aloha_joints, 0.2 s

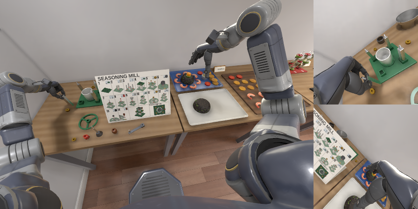R joints 55 83 -45 96 73 -100 16, 504 -277 341, 0 0 -100, 97 25 0, 96, tips 15 -12 123, 21 106 124, 4 106 125, -13 107 122, -28 104 102. L joints 46 65 -30 48 45 -73 -23, 639 488 146, 1 -3 -100, -100 1 -1, 4, tips 17 -32 124, 17 -58 126, 7 -45 63, -10 -43 56, -22 -42 51. Torso joints 627. Base. Camera 109 -12 622, 61 -10 -79, -17 -99 0
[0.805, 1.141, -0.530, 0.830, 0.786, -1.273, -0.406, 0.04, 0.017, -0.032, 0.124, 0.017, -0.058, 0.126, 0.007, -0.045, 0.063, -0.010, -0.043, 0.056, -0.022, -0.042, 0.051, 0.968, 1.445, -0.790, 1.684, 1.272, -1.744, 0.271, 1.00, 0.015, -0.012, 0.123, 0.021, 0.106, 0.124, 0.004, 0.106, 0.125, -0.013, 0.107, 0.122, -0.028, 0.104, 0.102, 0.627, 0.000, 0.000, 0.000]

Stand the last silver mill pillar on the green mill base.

[0.750, 1.205, -0.516, 0.647, 0.795, -1.175, -0.477, 0.00, 0.018, -0.047, 0.119, 0.019, -0.044, 0.120, 0.007, -0.045, 0.062, -0.010, -0.043, 0.056, -0.022, -0.042, 0.051, 0.969, 1.445, -0.789, 1.685, 1.273, -1.745, 0.272, 1.00, 0.015, -0.012, 0.123, 0.021, 0.106, 0.124, 0.004, 0.106, 0.125, -0.013, 0.107, 0.122, -0.028, 0.104, 0.102, 0.627, 0.000, 0.000, 0.000]
